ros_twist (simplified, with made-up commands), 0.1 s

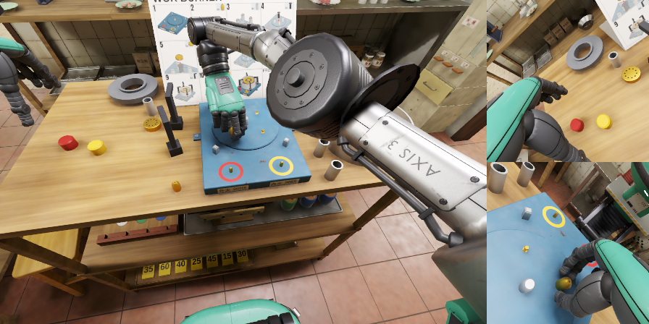R 544 -64 55, -1 1 -100, -97 -25 1, 24, tips 15 27 124, 24 66 125, 7 66 125, -10 41 66, -21 39 60. L 543 298 179, 0 0 -100, -100 -1 0, 96, tips 15 12 123, 21 -106 124, 4 -106 125, -13 -107 122, -28 -104 102. Base. Head -10 42. Camera 148 -14 421, 61 -13 -78, -17 -99 3

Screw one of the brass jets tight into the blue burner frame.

right_twist: {linear: {x: 0.004, y: 0.005, z: -0.001}, angular: {x: 0.02, y: 0.00, z: -0.06}}
right_gripper: {position: 0.020}
right_thumb: {thumb_x: 0.007, thumb_y: 0.031, thumb_z: -0.002}
right_index: {index_x: 0.000, index_y: -0.027, index_z: 0.000}
right_middle: {middle_x: 0.000, middle_y: -0.020, middle_z: 0.000}
right_ring: {ring_x: 0.000, ring_y: 0.000, ring_z: 0.000}
right_little: {little_x: 0.000, little_y: 0.000, little_z: 0.000}
left_twist: {linear: {x: 0.000, y: 0.000, z: 0.000}, angular: {x: 0.00, y: 0.00, z: 0.00}}
left_gripper: {position: 0.096}
left_thumb: {thumb_x: 0.000, thumb_y: 0.000, thumb_z: 0.000}
left_index: {index_x: 0.000, index_y: 0.000, index_z: 0.000}
left_middle: {middle_x: 0.000, middle_y: 0.000, middle_z: 0.000}
left_ring: {ring_x: 0.000, ring_y: 0.000, ring_z: 0.000}
left_little: {little_x: 0.000, little_y: 0.000, little_z: 0.000}
cmd_vel: {linear: {x: 0.000, y: 0.000}, angular: {z: 0.00}}
head: {pan: 0.00, tilt: 0.00}
